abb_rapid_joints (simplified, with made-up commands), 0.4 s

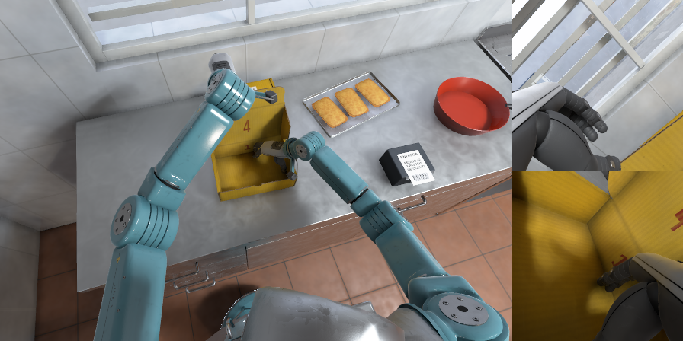R joints 44 19 -38 67 49 -57 -21, 579 -137 915, 3 1 -100, 74 67 3, 96, tips 16 -11 123, 21 104 125, 4 107 125. L joints 81 -5 -51 66 12 -83 49, 650 -21 1247, 35 1 -94, -94 -2 -35, 32, tips 15 -24 125, 21 -70 125, 4 -71 125. Torso joints 419. Base. Camera 147 39 1777, 43 -13 -89, -26 -97 1
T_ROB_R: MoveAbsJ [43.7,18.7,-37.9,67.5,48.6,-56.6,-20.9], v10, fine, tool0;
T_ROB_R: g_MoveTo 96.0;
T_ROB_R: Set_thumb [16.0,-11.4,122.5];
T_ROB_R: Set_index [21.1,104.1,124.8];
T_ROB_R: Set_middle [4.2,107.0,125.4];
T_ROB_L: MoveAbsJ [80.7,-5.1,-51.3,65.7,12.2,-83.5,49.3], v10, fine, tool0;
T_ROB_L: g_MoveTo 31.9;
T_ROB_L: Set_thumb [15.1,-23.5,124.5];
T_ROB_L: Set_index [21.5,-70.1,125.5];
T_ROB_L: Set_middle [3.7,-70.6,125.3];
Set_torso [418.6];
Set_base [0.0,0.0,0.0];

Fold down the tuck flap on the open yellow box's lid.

T_ROB_R: MoveAbsJ [43.9,17.8,-38.4,64.2,48.9,-56.2,-22.1], v40, fine, tool0;
T_ROB_R: g_MoveTo 87.0;
T_ROB_R: Set_thumb [14.9,-6.6,123.4];
T_ROB_R: Set_index [21.1,106.0,124.7];
T_ROB_R: Set_middle [3.2,103.8,126.5];
T_ROB_L: MoveAbsJ [80.9,-5.4,-51.2,63.9,12.3,-82.2,48.8], v20, fine, tool0;
T_ROB_L: g_MoveTo 32.1;
T_ROB_L: Set_thumb [15.3,-23.8,124.6];
T_ROB_L: Set_index [21.5,-69.7,125.4];
T_ROB_L: Set_middle [3.7,-70.5,125.3];
Set_base [0.1,0.1,0.0];
